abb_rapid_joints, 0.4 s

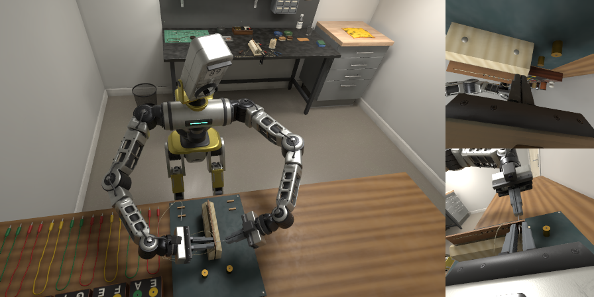R joints 66 27 -66 59 -39 62 -84, 570 -24 955, 2 97 -23, 100 -2 0, 11. L joints 95 28 -109 60 -21 59 96, 571 48 956, -2 -82 -57, 100 -2 0, 1. Torso joints 366. Base. Camera 915 -106 1808, -67 19 -72, 20 98 7
T_ROB_R: MoveAbsJ [66.1,27.3,-66.2,58.8,-38.8,62.3,-84.0], vmax, fine, tool0;
T_ROB_R: g_MoveTo 10.7;
T_ROB_L: MoveAbsJ [94.6,27.8,-109.2,60.3,-21.2,59.0,96.5], vmax, fine, tool0;
T_ROB_L: g_MoveTo 0.7;
Set_torso [365.8];
Set_base [0.0,0.0,0.0];

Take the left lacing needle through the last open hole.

T_ROB_R: MoveAbsJ [61.6,25.1,-61.4,55.1,-33.9,64.8,-90.5], vmax, fine, tool0;
T_ROB_L: MoveAbsJ [94.6,28.2,-109.2,60.2,-21.2,59.4,96.2], vmax, fine, tool0;
T_ROB_L: g_MoveTo 0.0;
Set_base [-0.1,0.0,0.0];
